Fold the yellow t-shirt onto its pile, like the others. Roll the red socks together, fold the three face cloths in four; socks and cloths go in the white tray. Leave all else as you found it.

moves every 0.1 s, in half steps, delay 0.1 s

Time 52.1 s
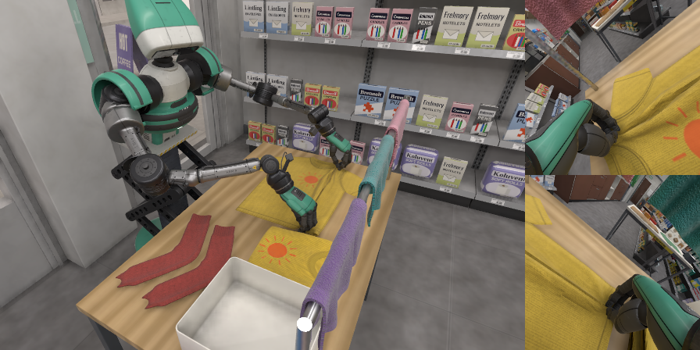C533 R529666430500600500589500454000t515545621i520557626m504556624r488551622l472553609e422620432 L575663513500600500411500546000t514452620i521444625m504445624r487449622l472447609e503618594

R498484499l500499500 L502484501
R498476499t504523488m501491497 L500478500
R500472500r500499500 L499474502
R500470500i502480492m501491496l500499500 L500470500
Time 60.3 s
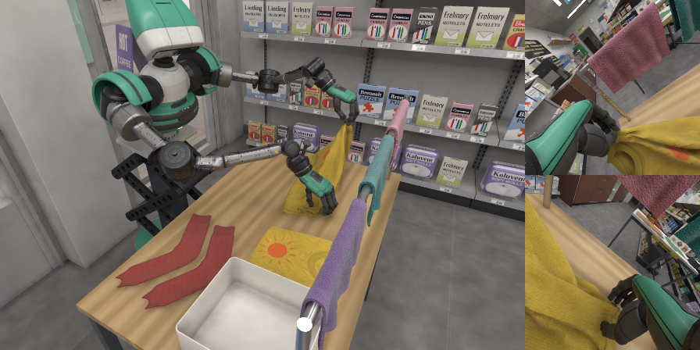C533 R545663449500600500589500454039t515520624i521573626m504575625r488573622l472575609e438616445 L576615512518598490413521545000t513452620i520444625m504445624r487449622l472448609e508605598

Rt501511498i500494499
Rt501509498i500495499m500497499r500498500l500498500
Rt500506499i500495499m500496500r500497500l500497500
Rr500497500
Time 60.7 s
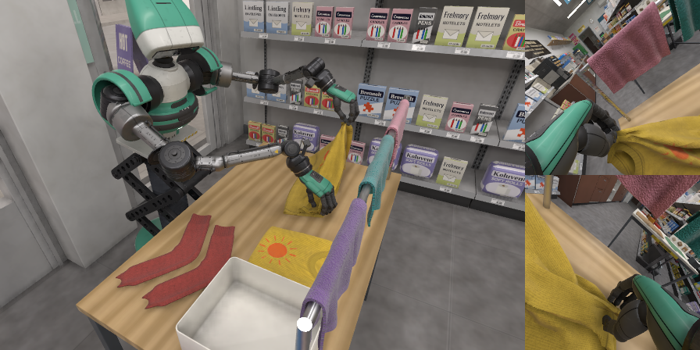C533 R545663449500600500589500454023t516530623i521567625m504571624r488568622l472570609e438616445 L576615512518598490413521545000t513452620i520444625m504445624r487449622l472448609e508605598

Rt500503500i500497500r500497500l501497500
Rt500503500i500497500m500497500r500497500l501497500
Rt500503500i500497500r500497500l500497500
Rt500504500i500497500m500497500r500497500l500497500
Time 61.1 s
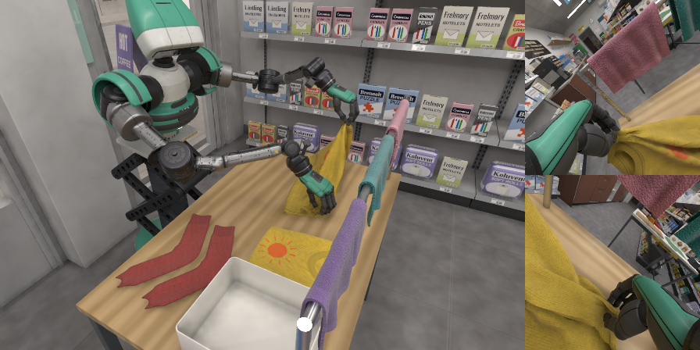C533 R545663449500600500589500454016t516534622i521563624m504567625r488564622l473566609e438616445 L576615512518598490413521545000t513452620i520444625m504445624r487449622l472448609e508605598

Rt500504499i500497500m500497500r500497500l500497500
Rt500504499i500497500m500497500r500497500l500497500
Ri500497499m500497499r500497500l500497500
Rt500503499i500497499
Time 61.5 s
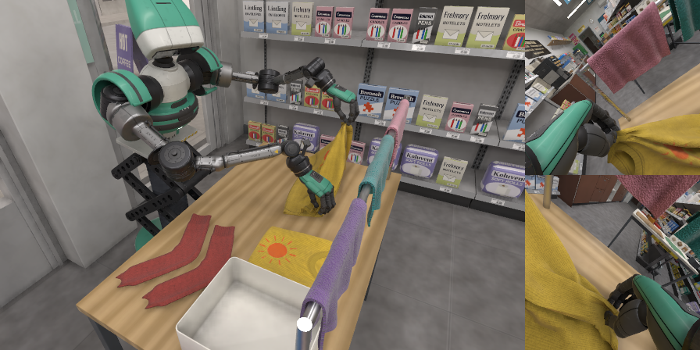C533 R545663449500600500589500454009t516538622i521560624m504563625r488560622l472562609e438616445 L576615512518598490413521545000t513452620i520444625m504445624r487449622l472448609e508605598

Rm500498500r500498500l500498500
hold
Ri500498500
Rt500503500i500497500
Rm500499500r500499500
Rt500504499m500498499l500499500
Ri500496499m500497500r500498500l500498500
Rt501504499
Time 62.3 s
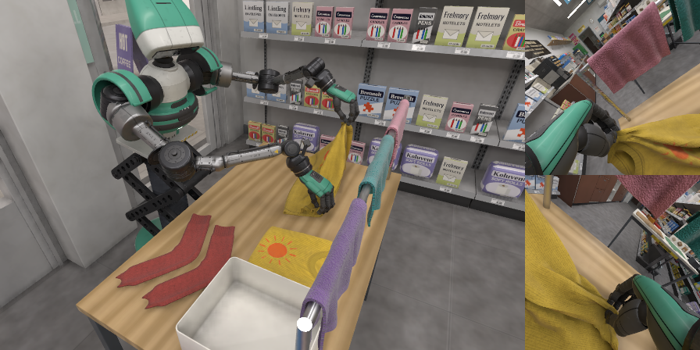C533 R545663449500600500589500454004t515539622i521557624m504560624r488556622l472558609e438616445 L576615512518598490413521545000t513452620i520444625m504445624r487449622l472448609e508605598

hold
Rt501505499i499496499r500499500l500499500
Rm501498499r500498500l500499500
hold
R500498500t500506498i500495499l500499500
R500496500
R500494500
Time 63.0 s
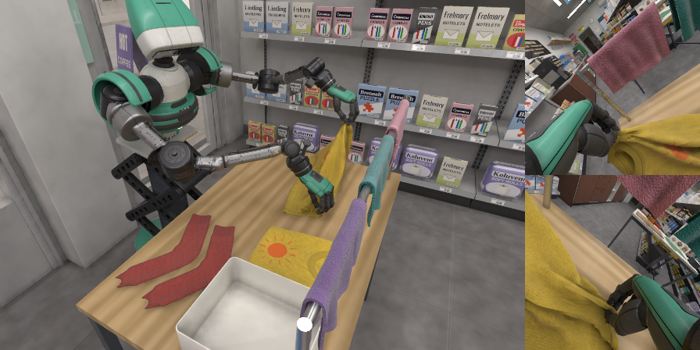C533 R545663449500600500589500454003t515539623i521557625m505558624r488554622l472556609e438616445 L576615512518598490413521545000t513452620i520444625m504445624r487449622l472448609e508605598

R500494500l500499500
R497488498m500498499
R496482495498500499500r500499500
R494472491m500498500
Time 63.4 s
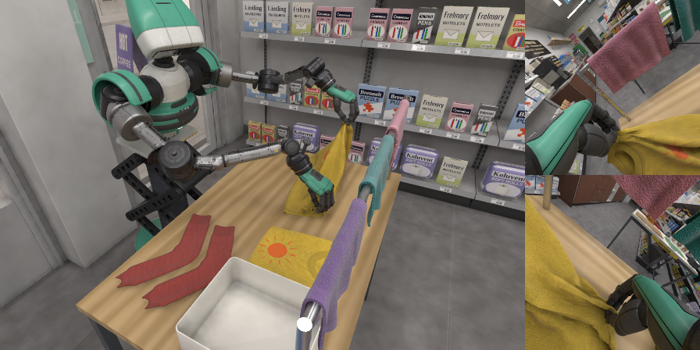C533 R545661448500600500589500454003t515539623i521556625m505558624r488554622l472555609e438616444 L576615512518598490413521545000t513452620i520444625m504445624r487449622l472448609e508605598

R490464489498500496500
R486456484498500496500
R486452481498500496500t501507498
R487448480498500496500m500498499
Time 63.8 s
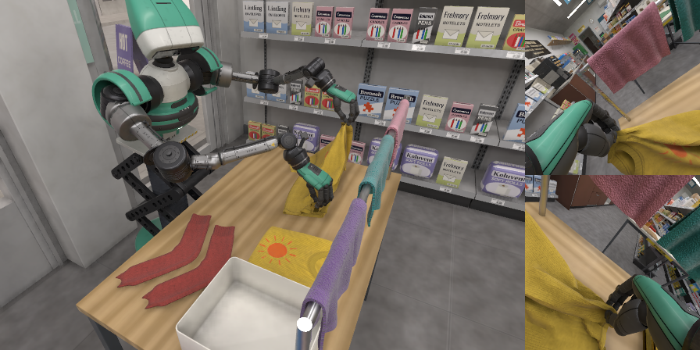C533 R543654446503600499589497454003t515539623i521556625m505557625r488553622l472555609e436615441 L576615512518598490413521545000t513452620i520444625m504445624r487449622l472448609e508605598

R486446481497500493500i499495498
R486446481497500493500l501499500
R486448484497500493500e488480478
R490450486496500495500
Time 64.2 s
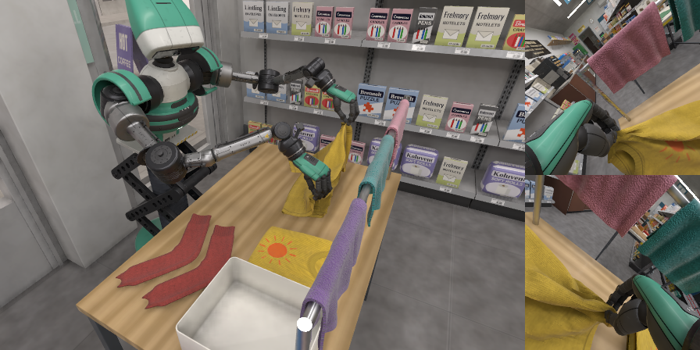C533 R540643442507600497588492454002t515539623i520557625m505557625r488553622l472555609e433613437 L576615512518598490413521545000t513452620i520444625m504445624r487449622l472448609e508605598

R490450489496500495500
R489446491497500493500
R489442491497500493500
R489442491497500493500
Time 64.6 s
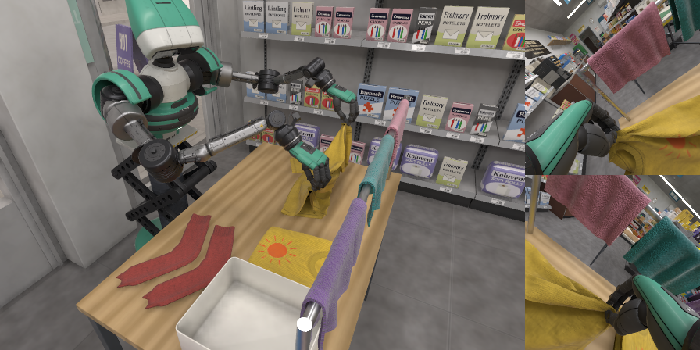C533 R539633439511599494588487454002t515539623i520557625m505557625r488553622l473554609e431609433 L576615512518598490413521545000t513452620i520444625m504445624r487449622l472448609e508605598

R491444492495500492500
R493448493495500492500
R493454493497500493500
R494466494498500496500i500494498
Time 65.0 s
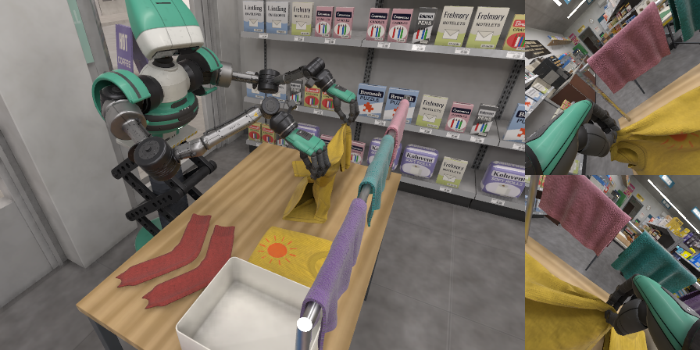C533 R537622438516598491587481454002t515539623i520557625m505557625r488553622l473554609e429606431 L576615512518598490413521545000t513452620i520444625m504445624r487449622l472448609e508605598

R497476498
R498488499499500497500
R500494500
hold
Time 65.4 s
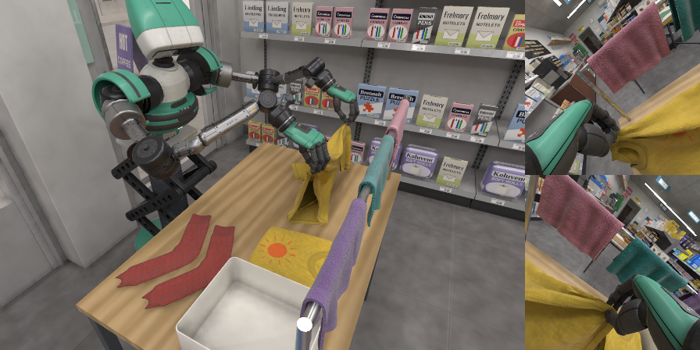C533 R537618437518598491587479454002t515539623i521557625m505557625r488553622l473554609e429605430 L576615512518598490413521545000t513452620i520444625m504445624r487449622l472448609e508605598

hold
hold
hold
hold
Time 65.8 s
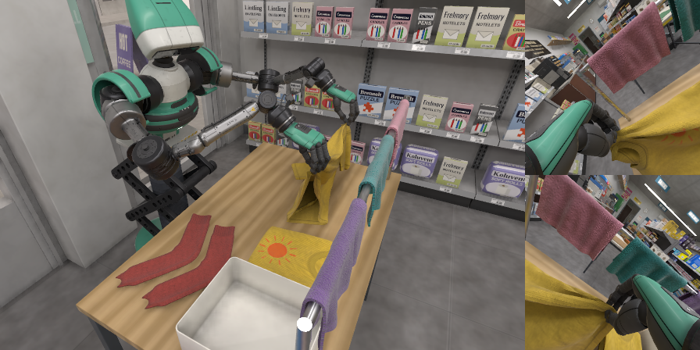C533 R537618437519598491587479454002t515539623i521557625m505557625r488553622l473554609e429605430 L576615512518598490413521545000t513452620i520444625m504445624r487449622l472448609e508605598

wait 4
R500496500 L500496500
R500490500498500499500 L501490498499500497500
R502482497498500496500 L504482498
R503474495498500496500 L505474496498500496500
R506468494496500495500 L508468495496500495500
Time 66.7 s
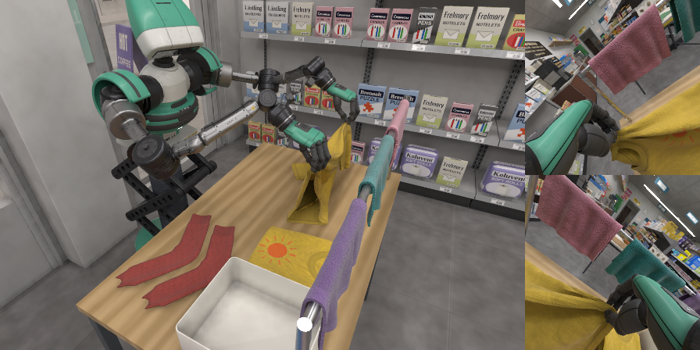C533 R537616437519598490586478455002t515539623i521557625m505557625r488553622l473554609e429604430 L576614512519598490414522545000t513452620i520444625m504445624r487449622l472448609e508604597

R508464495497500493500e504480498 L509462497495500492500
R509458494495500492500 L510458495495500492500
R508454491495500492500 L510456495497500491500
R510454492495500492500 L512454493497500491500e505480492
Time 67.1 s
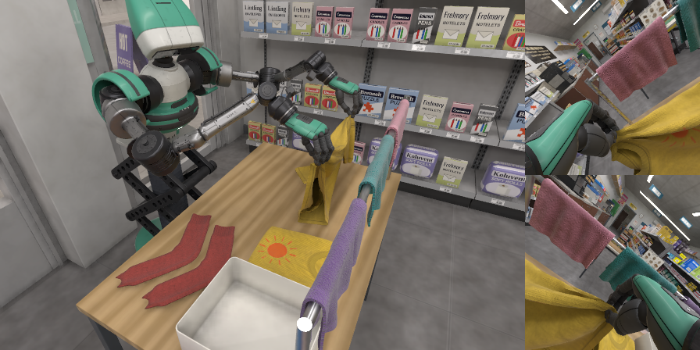C533 R539609435523596488585473455002t515540623i521557625m505557625r488553622l473554609e430601430 L579607511523596487415527545000t513452620i520444625m504445624r487449622l472448609e508602596

R511454490497500491500 L513452494495500492500e505478492
R511454490497500491500 L513454494495500492500e505480489
R510454492497500491500 L512456493495500492500e505484489
R510458492495500492500 L512458493495500492500
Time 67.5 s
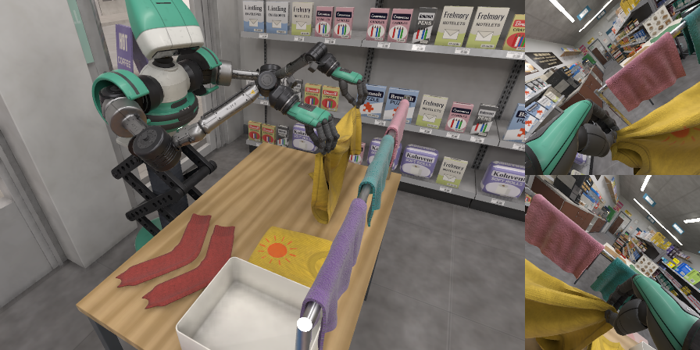C533 R541600433529595485584467456002t515540623i521557625m505557625r488553622l473554609e431598431 L581598509529595485416532544000t513452620i520444625m504445624r487449622l472448609e509599594

R510462492495500492500 L512462493495500492500
R513464491497500493500 L514464493497500493500
R512466493497500493500 L513466494497500493500
R513464491497500493500 L514466493497500493500
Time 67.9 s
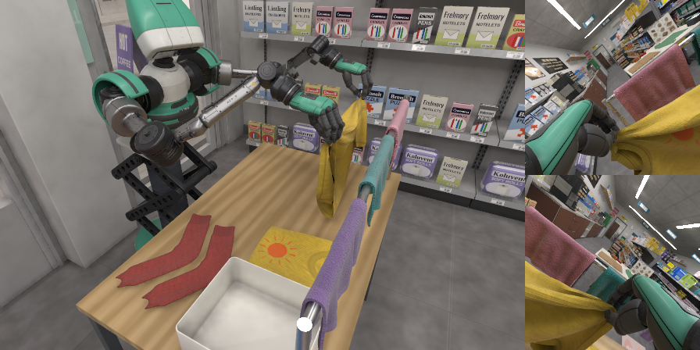C533 R544592431534593482582462457002t515540623i521557625m505557625r488553622l473554609e433595431 L584590508533593482418538543000t513452620i520444625m504445624r487449622l472448609e510596591

R514466490495500492500 L514464493495500492500
R515464488495500492500 L515466491495500492500
R515464491495500492500 L517466492497500493500
R515466491497500493500 L518466490497500493500
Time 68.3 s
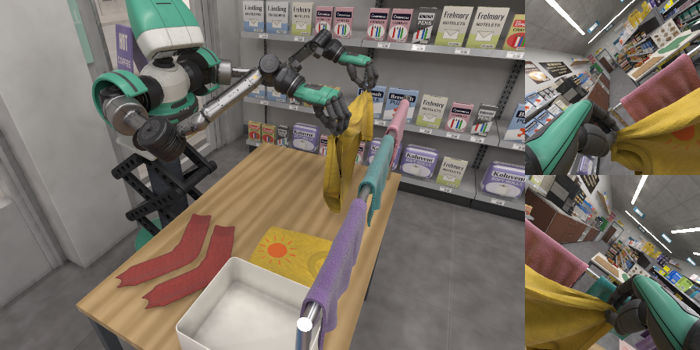C533 R547585429538590480580457458002t515540623i521557625m505557625r488553622l473554609e435592433 L587583506538590480420543542000t513452620i520444625m504445624r487449622l472448609e510593588

R514468490497500493500 L515466491497500493500
R514470490497500493500 L514470493497500493500
R513472491496500495500 L513472491497500493500
R512476493498500496500 L513476494497500493500
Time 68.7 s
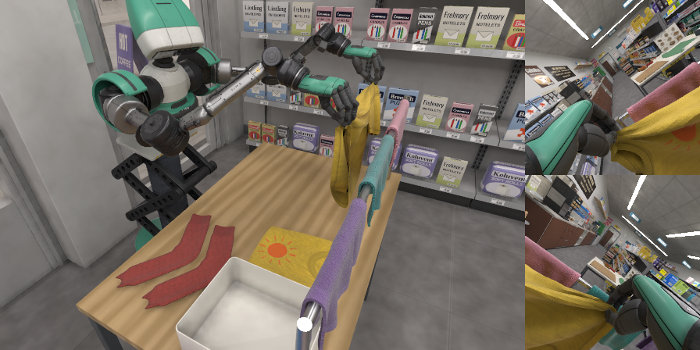C533 R550579427542588478578453459002t515540623i521557625m505557625r488553622l473554609e437589435 L591576504541588478422547541000t513452620i520444625m504445624r487449622l472448609e511590585

R509478494498500496500 L510480495
R507486497 L507486497
R504490498499500497500 L504490498498500499500
R501494498
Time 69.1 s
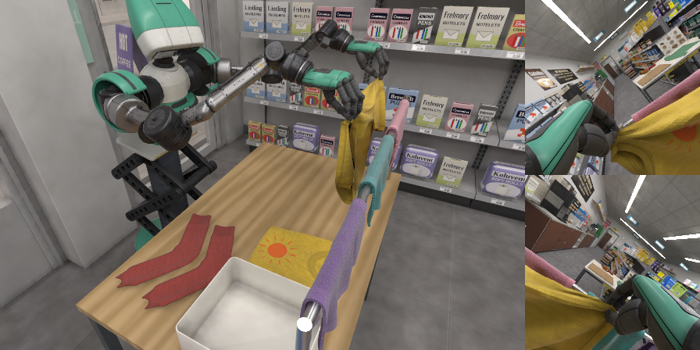C533 R553575426544587477577451460002t515540623i521557625m505557625r488553622l473554609e439586436 L593572503543587477423549541000t513452620i520444625m504445624r487449622l472448609e511588582

L500498500
hold
hold
hold
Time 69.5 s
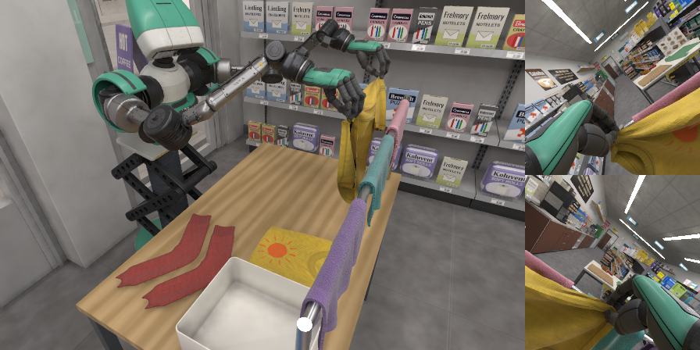C533 R553574425544587477577450460002t515540623i521557625m505557625r488553622l473554609e439586436 L594572503544587477423550541000t513452620i520444625m504445624r487449622l472448609e511588582

hold
L497496501
hold
hold
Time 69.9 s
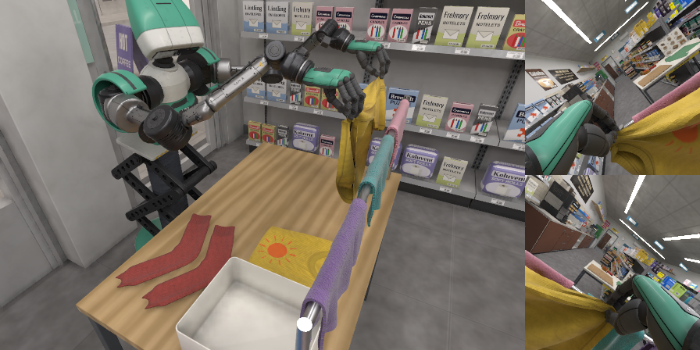C533 R553574425544587477577450460002t515540623i521557625m505557625r488553622l473554609e439586436 L594572503544587477423550541000t513452620i520444625m504445624r487449622l472448609e511588582

hold
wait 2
R499506502 L499506502
R497514501 L499516502
R496528500e489512488 L496528502
